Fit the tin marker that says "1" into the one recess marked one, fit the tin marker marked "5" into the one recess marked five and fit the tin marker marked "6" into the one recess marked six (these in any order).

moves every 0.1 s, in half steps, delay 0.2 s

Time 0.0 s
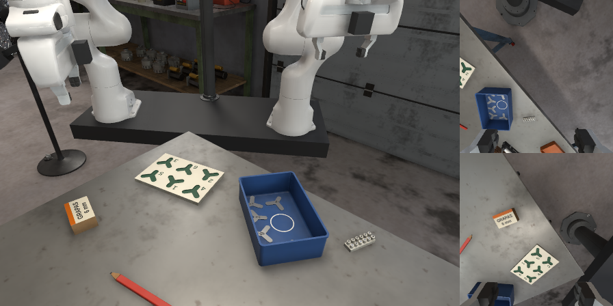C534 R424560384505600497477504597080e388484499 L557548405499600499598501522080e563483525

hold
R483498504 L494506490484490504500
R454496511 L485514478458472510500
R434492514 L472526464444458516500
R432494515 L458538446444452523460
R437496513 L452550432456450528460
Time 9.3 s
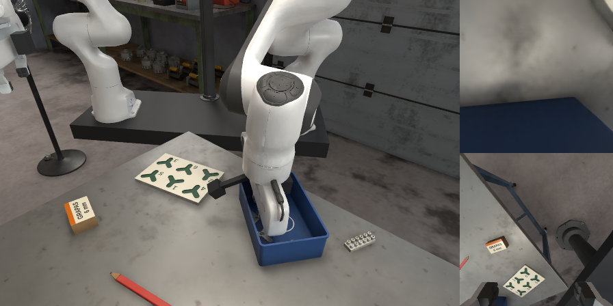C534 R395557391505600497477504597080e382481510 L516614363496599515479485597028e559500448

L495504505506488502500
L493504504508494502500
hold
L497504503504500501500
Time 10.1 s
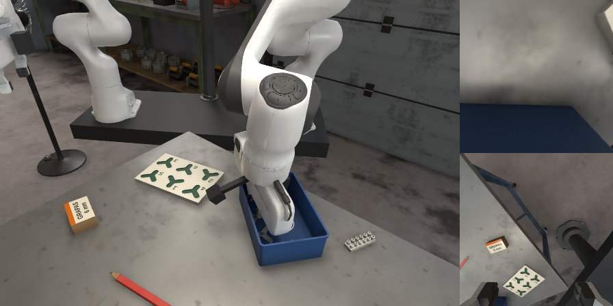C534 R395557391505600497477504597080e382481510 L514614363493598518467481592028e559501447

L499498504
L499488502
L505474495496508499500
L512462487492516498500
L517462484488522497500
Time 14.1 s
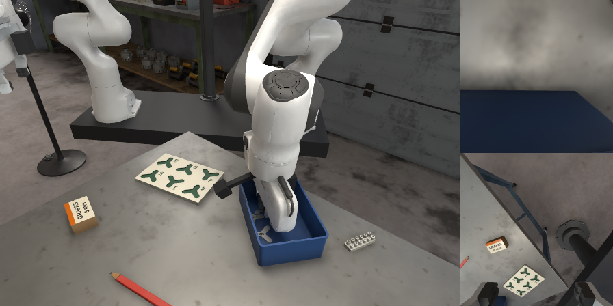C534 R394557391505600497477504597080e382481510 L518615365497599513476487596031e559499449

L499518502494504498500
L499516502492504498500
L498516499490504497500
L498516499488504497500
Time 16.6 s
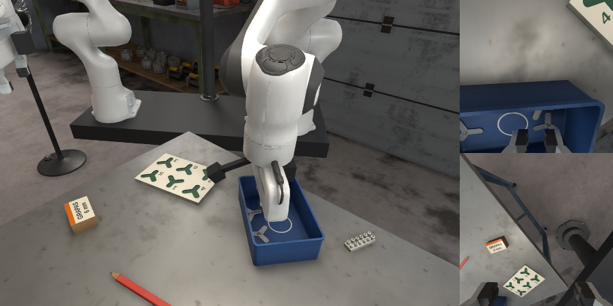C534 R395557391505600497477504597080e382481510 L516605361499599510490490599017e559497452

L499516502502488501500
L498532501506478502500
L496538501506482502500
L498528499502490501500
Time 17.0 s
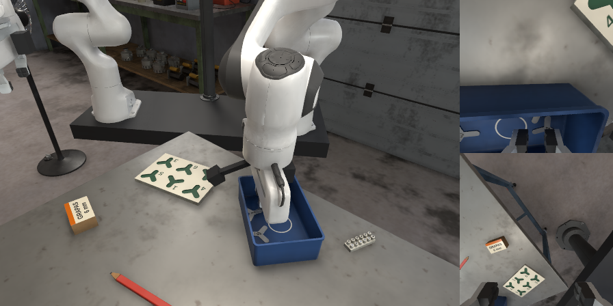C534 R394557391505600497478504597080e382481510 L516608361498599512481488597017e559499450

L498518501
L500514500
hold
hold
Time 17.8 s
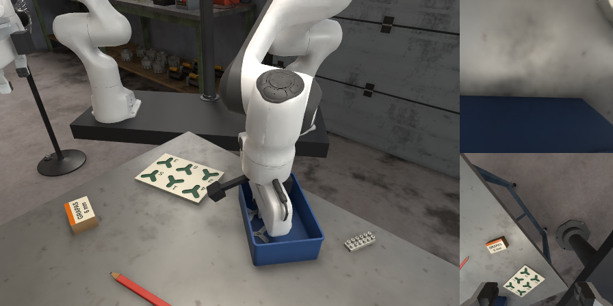C534 R394557391505600497477504597080e382481510 L516613361497599513477487596017e559501447

L500510500
L498510499
hold
hold
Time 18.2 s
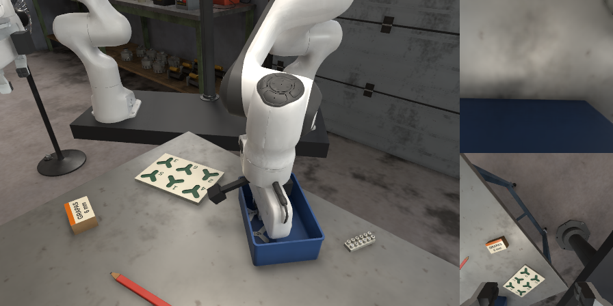C534 R394557391505600497477504597080e382481510 L516615361497599513477487596016e559501446

L501504502500500500492
hold
hold
hold
hold
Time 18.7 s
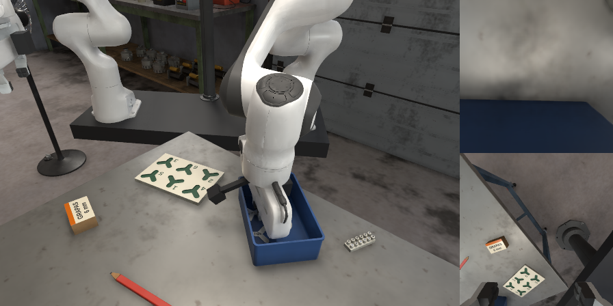C534 R394557391505600497477504597080e382481510 L516615361497599512477487597017e559501447

L500502500502500501497
hold
L500502500500500500497
L500502500500500500497
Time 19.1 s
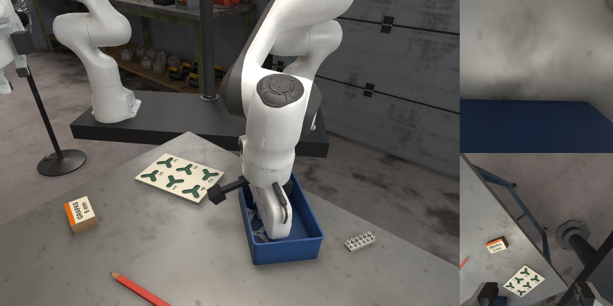C534 R395557391505600497477504597080e382481510 L516615361497599513477487596009e559501446

L500502500500500500497
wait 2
L502496501
L502490501
L504478501
L506466502
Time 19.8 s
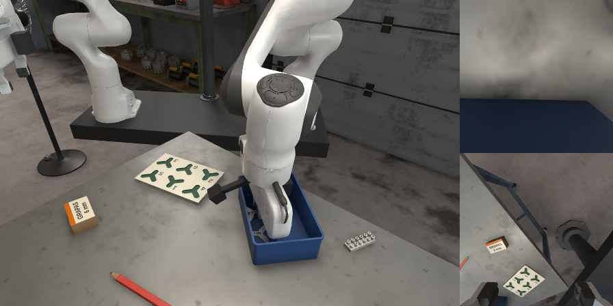C534 R395557391505600497477504597080e382481510 L516614361497599513477487596009e559501447

L506446500500502500500
L500432500500508500500
L484436504497530503500
L472452511497552505500
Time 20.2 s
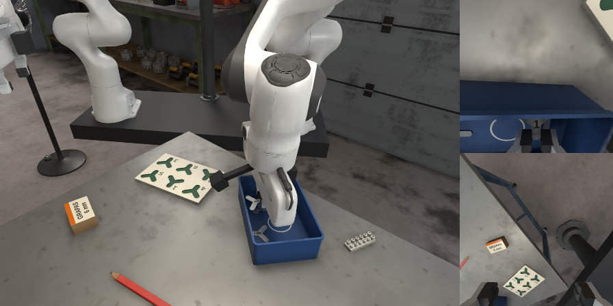C534 R394557391505600497477504597080e382481510 L517603361497599513480487597009e559496452

L461472515497562505500
L450484516495564505500
L443494520495564505500
L441498522495564505500
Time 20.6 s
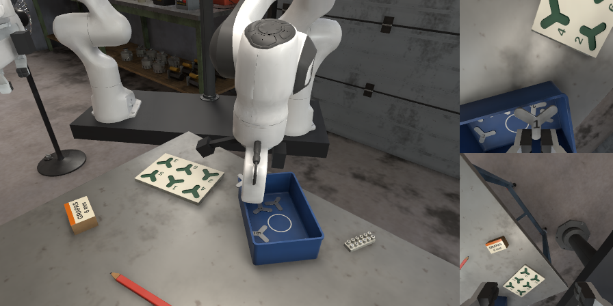C534 R395557391505600497477504597080e383481510 L509596364498599510524491597009e558494456

L441502522495562505500
L439506521497562505500
L439510521497562503500
L439512521495562503500
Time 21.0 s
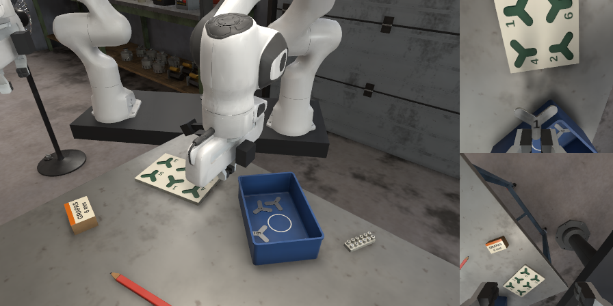C534 R394557391505600497477504597080e382481510 L495596369499600507568496573009e556494455

L438512523495564503500
L438514523495564503500
L438518523496562501500
L441518520496562501500
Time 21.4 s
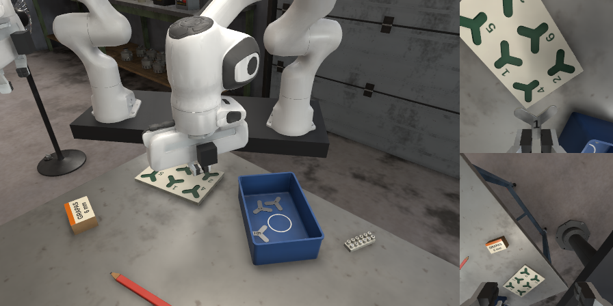C534 R395557391505600497477504597080e382481510 L482599374500600504595499531009e554497452

L445520519498564501500
L449522520498564501500
L457522516496562501500
L468520512496558499500
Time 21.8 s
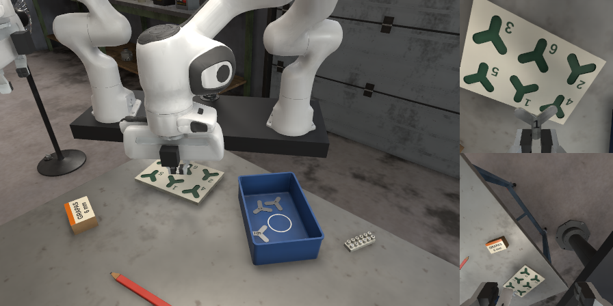C534 R395557391505600497477504597080e383481510 L469604379501600501598499482009e551501447

L484514506498536499500e502516484
hold
hold
R500500500
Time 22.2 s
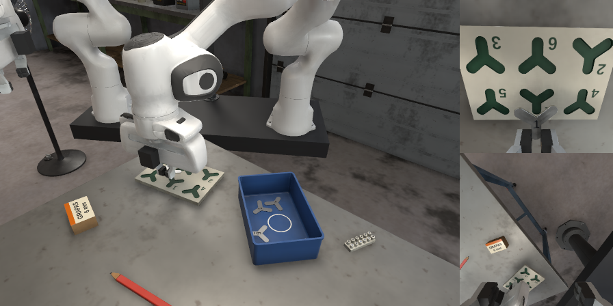C534 R395557391505600497477504597080e382481510 L465606380501600499589498454009e551504444

L499504502
L499520502502500499500
L498534506
L501532504502500499500
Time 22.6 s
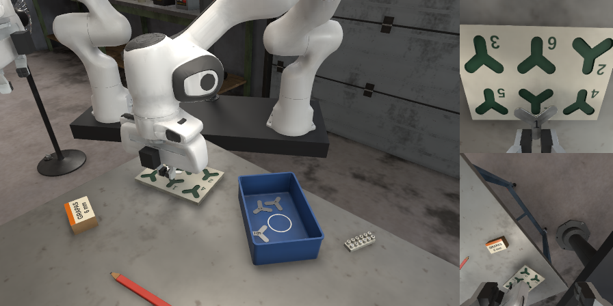C534 R395557391505600497477504597080e382481510 L465608380502600500589499455009e551505444

L502518501
L500508500
hold
L500500500500502500500
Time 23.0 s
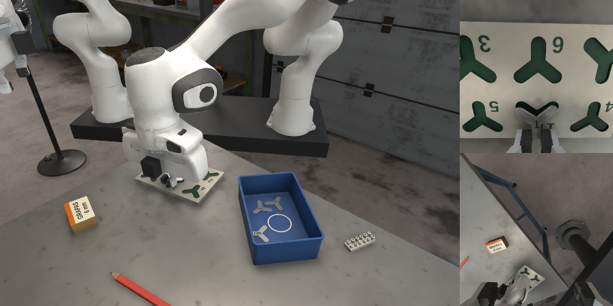C534 R395557391505600497477504597080e383481510 L465613381502600501589498455009e550507442

hold
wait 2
L501502498
L502504499
L502506501
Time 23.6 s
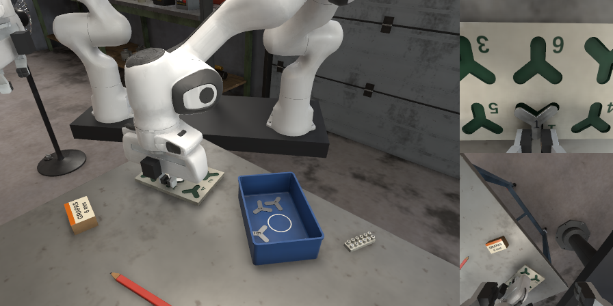C534 R395557391505600497477504597080e382481510 L465613381502600501589499454009e550507442

hold
L498502499500500500508
hold
L500500500
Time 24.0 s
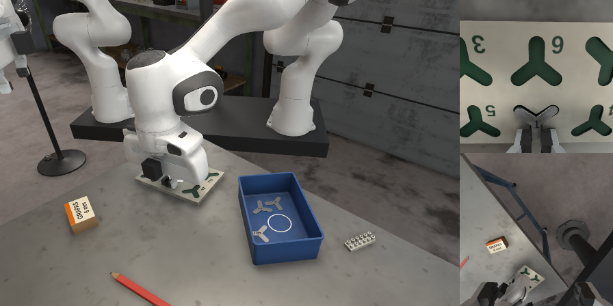C534 R395557391505600497477504597080e382481510 L465614381502600501589499454009e550508441

hold
hold
hold
hold
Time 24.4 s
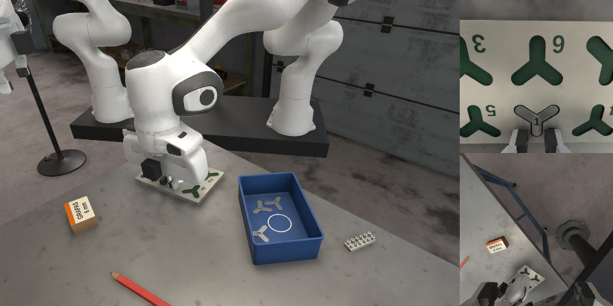C534 R395557391505600497477504597080e383481510 L465614381502600501589499454017e550508441

hold
L500490500
L500478500
L500462500
L499456502
L500470500
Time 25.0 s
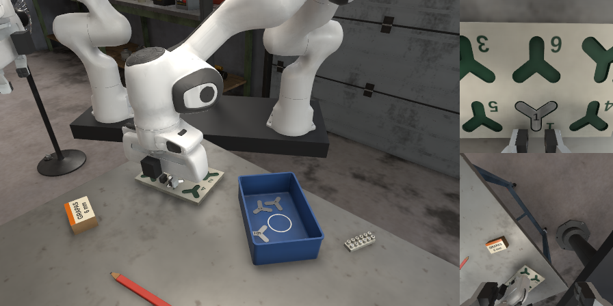C534 R395557391505600497477504597080e382481510 L465611381502600501589498454017e551505443

L500490500
hold
hold
L503500495487472509500
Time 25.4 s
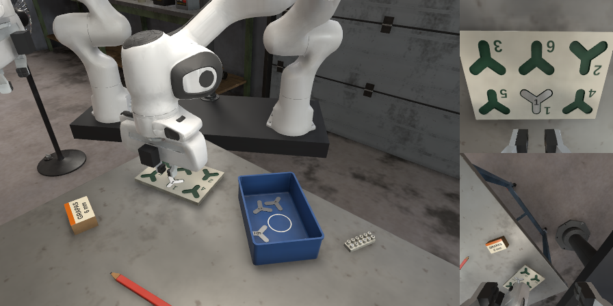C534 R395557391505600497477504597080e383481510 L465605381502600501589498454017e551504445

L509498490474446520500
L518494488475436525500
L523496483479434526500
L530496481483434527500
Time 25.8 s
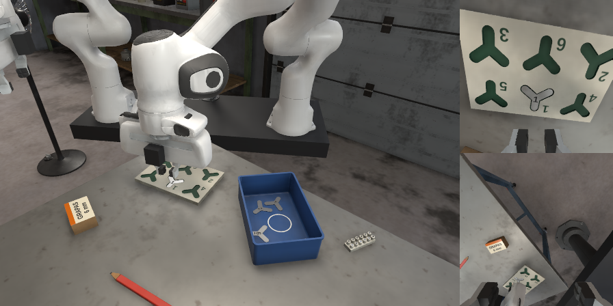C534 R395557391505600497477504597080e382481510 L466605379494599489598503479017e551499450

L529494483489436528500
L532492479492434529500
L535494478497434528540
L535492478501434529540
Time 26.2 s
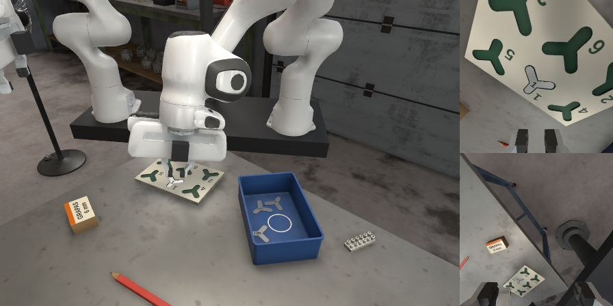C534 R395557391505600497477504597080e383481510 L473604375484595472593524529017e551494456

L535494476503434528540
L537494477508434527540
L537492479509436527538
L539492477511436528500
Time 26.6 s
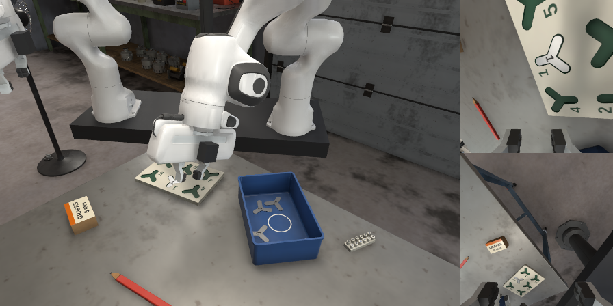C534 R395557391505600497477504597080e383481510 L480602370480591464559541570053e550493459

L539494477514436526500
L539494479516436525500
L537492479519436523500
L537492479521436522500
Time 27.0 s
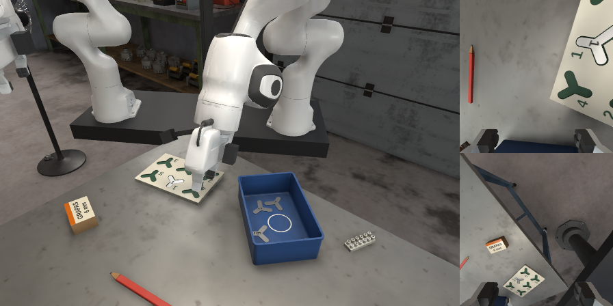C534 R395557391505600497477504597080e382481510 L489600365479590463508540591080e551492460

L537492479523436523500
L536494480524436521500
L536494482527436517500
L533494484529436514500
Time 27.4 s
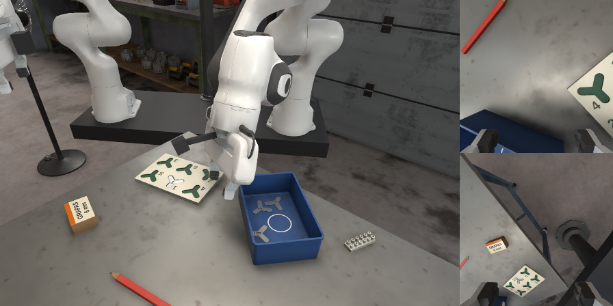C534 R395557391505600497477504597080e382481510 L497599360480593468455520587080e553491460

L531492483532438512500
L528494487533438509500
L526496488535438507500
L519496490538440504500
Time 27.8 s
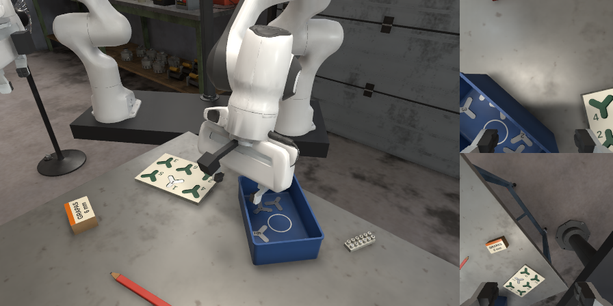C534 R394557391505600497477504597080e382481510 L504598357482597481417496556080e553492459

L514496493539446502500
L507498498525468500500
hold
hold
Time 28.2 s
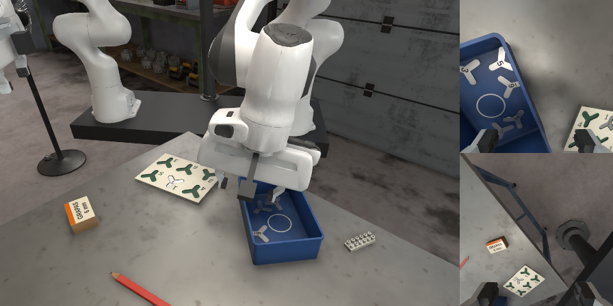C534 R395557391505600497477504597080e382481510 L508597355483599501402483513080e553495455

hold
L492520492500502508500
L483540485501500519500
L482550483503500519500
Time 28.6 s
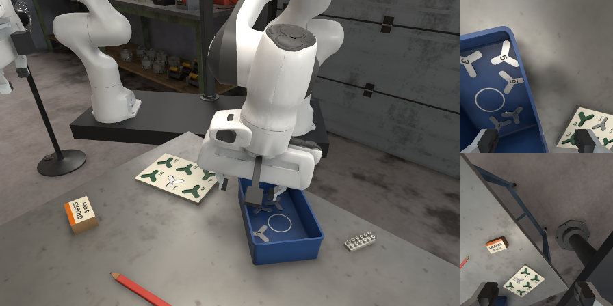C534 R395557391505600497477504597080e383481510 L508597355483598502402483512080e553496454

L485542486502500517500
L488534491501500513500
L495530495500500508500
L497522497
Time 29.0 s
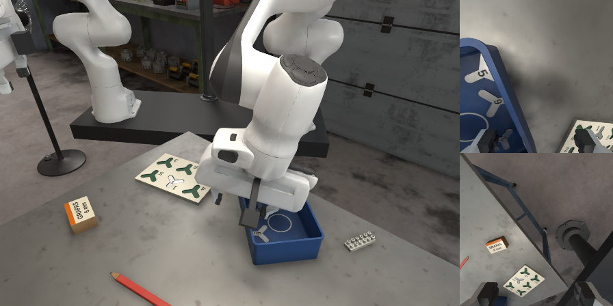C534 R394557391505600497477504597080e382481510 L504607352470595504405470511080e555501447

L498516499
hold
L500502500
hold
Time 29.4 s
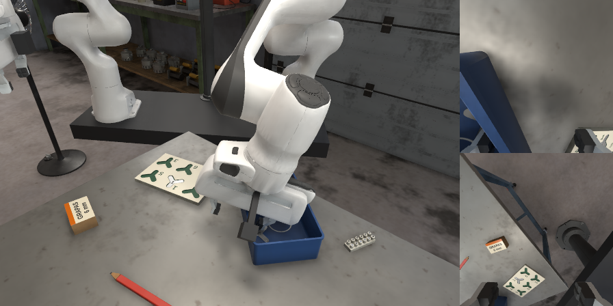C534 R395557391505600497477504597080e383481510 L504611351468595504406467512080e555503445

hold
L500504500
L499506502
L502506507501506498500
L506508516499512496500
L509508527500518494500
L511508536500524492500
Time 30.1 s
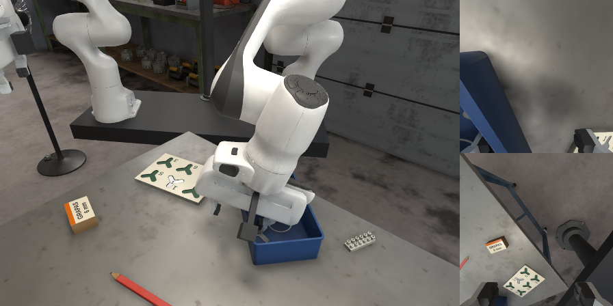C534 R395557391505600497477504597080e383481510 L504611352469595504406469515079e555502446

L511510538500530494500
L511508536501532496500
L508506533501534498500
L505504528502536501500
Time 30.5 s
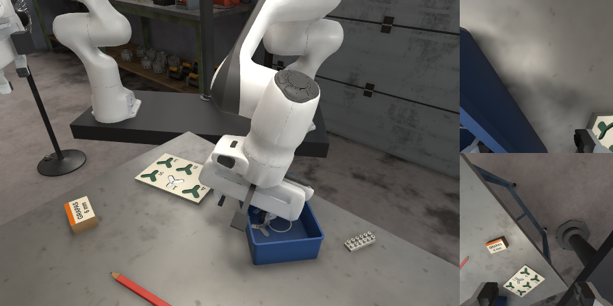C534 R395557391505600497477504597080e383481510 L506612359476597508409475534080e555500449

L504504526503536503500
L502504523503536503500
L501502521503536503500
L499502518505534503500
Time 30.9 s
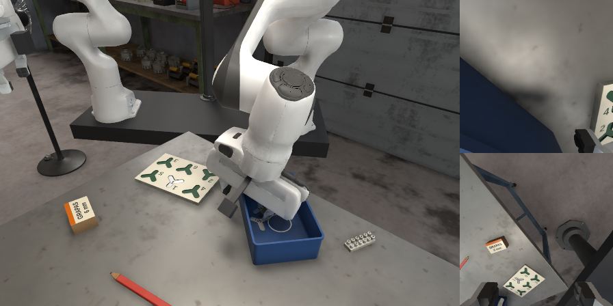C534 R395557391505600497477504597080e382481510 L508612364479597514422475557080e556498450

L502502517507534504500
L502502515507534506500
L501500511507528506500
L500502508507522504500
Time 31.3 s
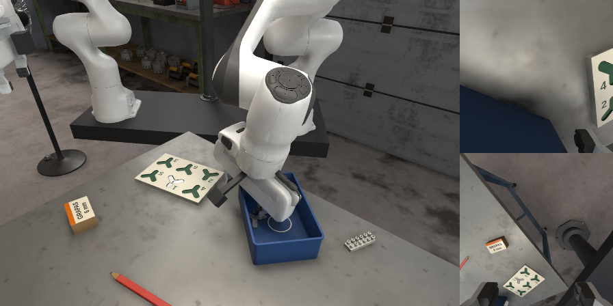C534 R395557391505600497477504597080e383481510 L508612368483596522440472575080e557499450

hold
hold
L499504502504500501500
hold
